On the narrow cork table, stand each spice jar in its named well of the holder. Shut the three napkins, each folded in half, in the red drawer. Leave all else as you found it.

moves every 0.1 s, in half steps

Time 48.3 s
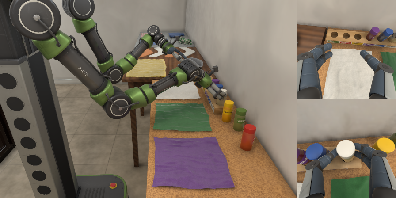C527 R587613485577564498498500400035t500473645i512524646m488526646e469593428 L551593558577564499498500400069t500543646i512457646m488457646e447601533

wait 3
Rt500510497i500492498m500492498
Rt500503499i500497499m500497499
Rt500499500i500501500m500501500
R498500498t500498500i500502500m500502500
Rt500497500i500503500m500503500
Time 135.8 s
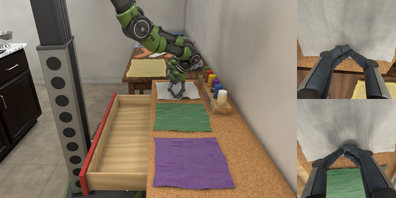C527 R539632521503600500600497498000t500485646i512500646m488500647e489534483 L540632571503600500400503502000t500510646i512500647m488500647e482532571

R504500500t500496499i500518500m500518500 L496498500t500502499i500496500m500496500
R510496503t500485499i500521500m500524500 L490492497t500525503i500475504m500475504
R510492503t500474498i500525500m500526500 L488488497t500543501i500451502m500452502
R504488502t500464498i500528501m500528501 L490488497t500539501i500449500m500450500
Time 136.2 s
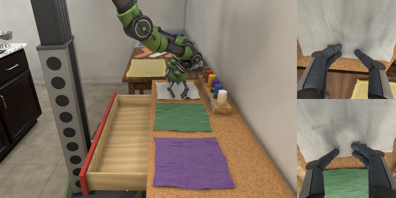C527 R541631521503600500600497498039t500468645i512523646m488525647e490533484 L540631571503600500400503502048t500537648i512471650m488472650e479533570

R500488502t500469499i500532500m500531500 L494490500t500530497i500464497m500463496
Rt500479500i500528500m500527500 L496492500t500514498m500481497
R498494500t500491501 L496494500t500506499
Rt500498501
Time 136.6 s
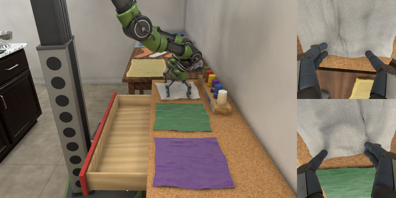C527 R541630522503600500600497498094t500442645i512553647m488554647e489534484 L539630571503600500400503502095t500557646i512445647m488445647e478534570

hold
Ri500502500
hold
hold
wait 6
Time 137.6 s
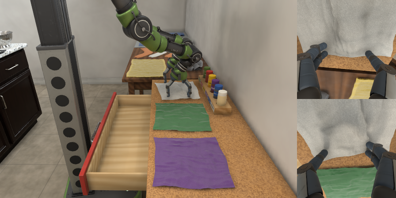C527 R541630522503600500600497498095t500443645i512555647m488555647e489534484 L539630571503600500400503502095t500557646i512445647m488445647e478534570

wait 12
R498502498 L498500498
R498504498 L498504498
R498506498 L498506498
R498506500 L498508500
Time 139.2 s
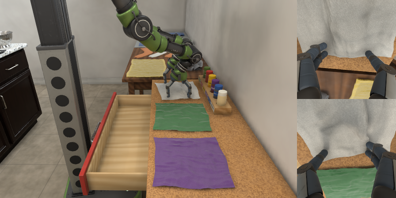C527 R541631521503600500600497498095t500443645i512555647m488555647e490534484 L539631571503600500400503502095t500557646i512445647m488445647e478534570

R498508500 L498506500
R498506500 L498506500
R498506500 L498504500
L498504500
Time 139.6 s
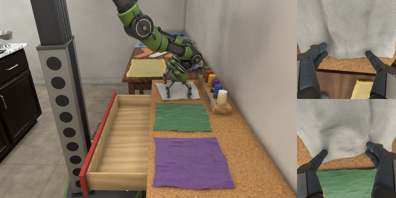C527 R541632522503600500600497498096t500443645i512556647m488555647e491533484 L539632571503600500400503502095t500557646i512445647m488445647e479533570

R496504498
hold
hold
Ri500499500
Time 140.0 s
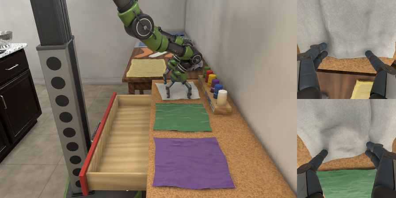C527 R541632522503600500600497498095t500443645i512556647m488555647e491532485 L539632571502600500400502502095t500557646i512445647m488445647e480533570

Lt500499500
Rt500503501i500497500m500499500 Lt500497500i500502500m500501500
Rt500507501i500495500m500496500 Li500501500
Rt500517501i500488501m500489501 Lt500490501i500507501m500506501
Rt500526499i500482500m500482500 Lt500497500i500502500m500503500
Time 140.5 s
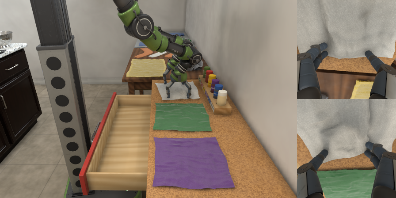C527 R541632522502600500600498498090t500445646i512553647m488552647e491532485 L539632571502600500400502502093t500556645i512446647m488446647e480533570

Ri500483500 Lt500490501i500506500m500505500
Rt500519498i500488499m500489499 Lt500499500i500499499m500499499
Rt500513498i500490499m500491498 Lm500499499
Rt500508499m500493499
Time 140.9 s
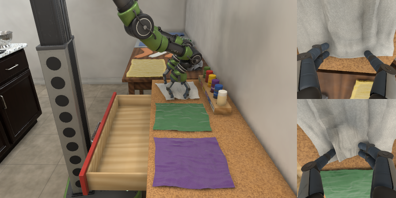C527 R540632522502600500600498498053t500466644i512535646m488536646e491532485 L539632571502600500400502502089t500555645i512449647m488448647e480533571

Rt500505500 Lt500498500i500499500
hold
hold
Rt500502501 Lt500497500
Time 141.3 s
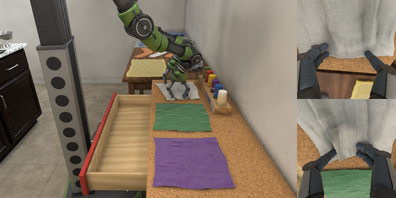C527 R540632522503600500600497498047t500467644i512531646m488531646e491532485 L539632571502600500400502502090t500555645i512448646m488448646e480533571

Ri500500501 Lt500497501
Rt500501501i500501501m500501501 Li500501500m500501500
Rt500495501i500507501m500507501 Lt500490501i500506501m500507501
Rt500487501i500514501m500514501 Lt500498500i500501500m500501500
Rt500484500i500516500m500516500 Lt500489500i500507500m500507500
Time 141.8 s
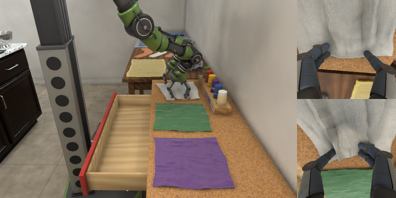C527 R541632522503600500600497498058t500464645i512539647m488539647e491532485 L539632571502600500400502502085t500553645i512451647m488451647e480533571

Rt500483500 Lt500498500i500501500m500500499
Rt500483499 Lt500493500i500504500m500504500
Rt500485500 Lt500498500i500498500m500498500
Rt500487500 Lt500497501
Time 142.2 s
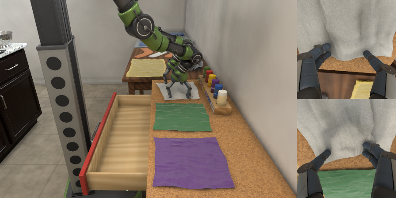C527 R541632522503600500600497498081t500450645i512547647m488548647e492532485 L539632571502600500400502502082t500552645i512452647m488452647e480533570

Rt500490500 Li500498500
Rt500492499 Lt500496501
R494504498
Rt500503500i500497500m500497500
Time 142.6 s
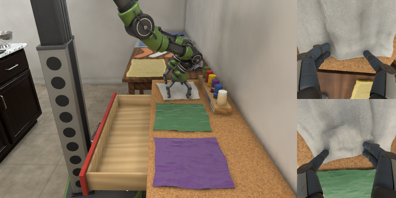C527 R541632522503600500600497498085t500446645i512548647m488548647e492532485 L539632571502600500400502502083t500552646i512452647m488452647e480533570

Rt500510501i500494500m500494500 Lt500495500
Rt500514501i500491500m500491500
Rt500512500i500494500 Lt500495500
Rt500509500m500496500
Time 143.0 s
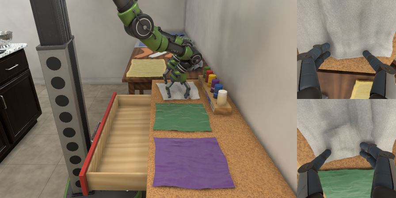C527 R540632522502600500600498498070t500453645i512540647m488540647e491532485 L539632571502600500400502502081t500550645i512452647m488452646e480533571

Rt500507500i500498500m500498500
Li500501500m500502500
Rt500504500i500501500m500501500 Lt500488500i500508500m500509500
Rt500502500i500504500m500504500 Lt500479498i500515499m500515499
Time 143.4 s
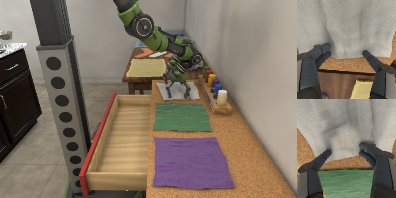C527 R540632522502600500600498498070t500453645i512540647m488540647e492532485 L539632571502600500400502502068t500544645i512458647m488459646e480533571

Rt500501500i500506500m500505500 Lt500474497i500518499m500518499
Rm500505500 Li500515498m500515498
Rm500503500 Li500511499m500511499
Lt500496501i500507500m500507500
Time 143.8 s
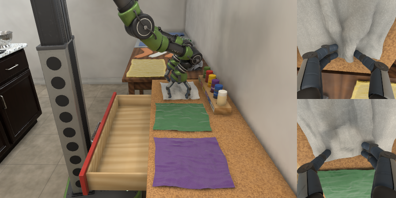C527 R541632522502600500600498498076t500452645i512545647m488545647e492532485 L539632571503600500400503502034t500524643i512473645m488473645e480533570

Rt500503501
Rt500504501 Lt500501502
Lm500501501
Lt500501501
Rt500504501
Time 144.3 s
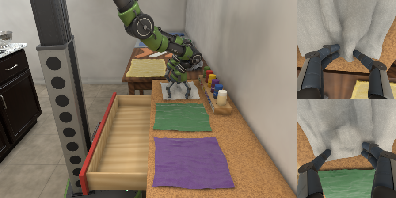C527 R541632522502600500600498498076t500452646i512545647m488545647e491532485 L539632571503600500400503502031t500524644i512475646m488476646e480533570

hold
R496504498500500496500t500501501i500503500m500503500 L498500500500500498500t500502501i500499501m500499500
R492502499501500492500t500501500 L500500498500500494500t500507501i500495501m500494500
R486500499499500490500 L502498498501500490500t500513501i500489501m500489501
R484500499499500488500 L500498500501500490500t500514501i500488500m500487500
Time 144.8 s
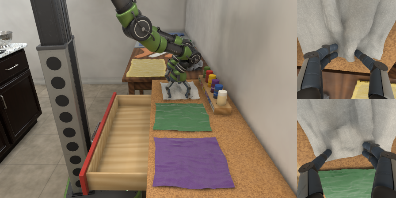C527 R540631522505600500600495498076t500454646i512547647m488547647e489534484 L540631571506600500400506502043t500529645i512469647m488469647e478534570

R484500499t500499500 L496500500499500490500t500514501m500491500
R484502499 Lt500513501
R484504499500500496500t500496500 Lt500511500
R484504499t500494500 L492502499t500511500
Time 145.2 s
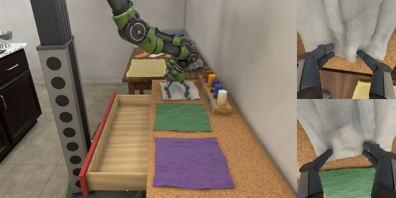C527 R539631522508600500600492498074t500457646i512547647m488547647e485536482 L540631571509600499400509502058t500537645i512462647m488462647e475536570

R484504499t500492500 Lt500510500
R482504499t500491500 L490502499
R482504499t500490500 L488502499t500507501
R482504499 L486502501
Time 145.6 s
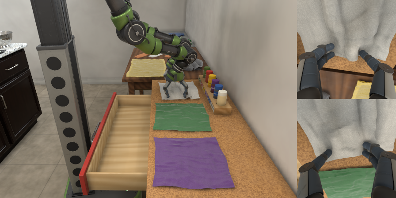C527 R537631522508600500600492498076t500454646i512548647m488547647e483537481 L540631571509600499400509502062t500542645i512462647m488462647e474536570

R484504499t500490500 L486502501t500505501
Rt500491499 Lt500504501
L490504499
Rt500493499 Lt500503500
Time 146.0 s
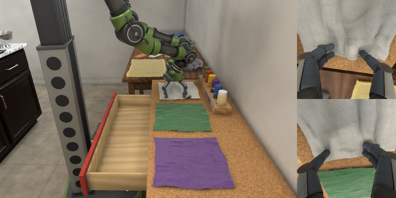C527 R536631522508600500600492498082t500449645i512547647m488547647e482538481 L539631571509600499400509502062t500541646i512462647m488462647e473537571

Lt500503500
R494504498 Lt500502500
Rt500496500
R490504497t500497500 L492504499
R486504499 L488502499
R482504499t500498500 L486502501t500502500
R480504498 L484502501
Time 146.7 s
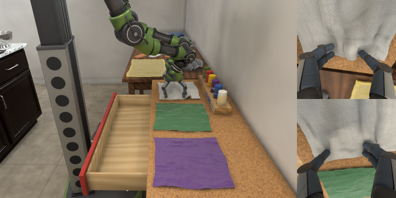C527 R535631522508600500600492498080t500450645i512548647m488547647e481538480 L538631571509600499400509502060t500540645i512462647m488462647e472537570

R480504498 L484502501t500502501
R480504498 L484502501
R480504498 L482502499
R482504499 L482504499
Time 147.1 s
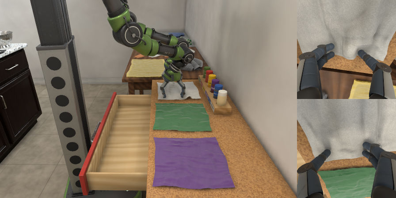C527 R533631522508600500600492498080t500451645i512548647m488547647e479539480 L536631571509600499400509502058t500538646i512462647m488462647e470538570

R482504499 L482504499t500505500
R482504499 L484504501
R480504498 L482504501t500506500
R482504499t500496501 L482502501
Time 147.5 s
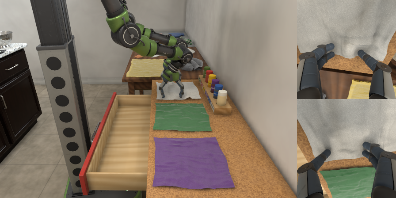C527 R531631522508600500600492498079t500451645i512548647m488547647e477540479 L535631571509600499400509502058t500537645i512462647m488462647e468539570

R484504499 Lt500506500
Lt500506500
Rt500494500
R492506497
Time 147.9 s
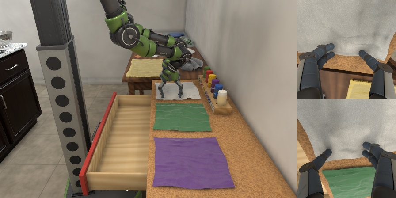C527 R530631522508600500600492498077t500453646i512548647m488547647e476540479 L533631571509600499400509502060t500540645i512462647m488462647e466540570

Rt500492499
Lt500504501
R492502497t500491499 L496500500
R494496498 L496496500
R500492498 L498492500
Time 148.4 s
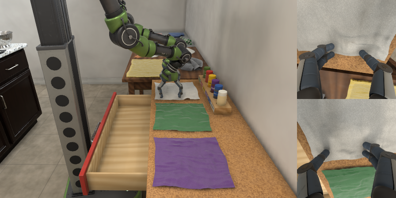C527 R530631522508600500600492498084t500446645i512548647m488547647e476540478 L533631571509600499400509502062t500542646i512462647m488462647e466540570

R510490497 L502490498500500500500t500502500
R520492496500500500500t500503500 L510490497502500502500t500499500
R527496494t500506500 L517494493t500497499
R525498494500500502500 L517496493502500504500t500496499
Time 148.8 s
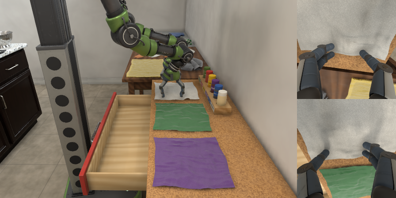C527 R533630521508600500600492498082t500448645i512548647m488547647e478540479 L535630571508600500400508502062t500541646i512462647m488462647e468539570

R516498495 L511498493500500502500
L504498496
R500498498
hold
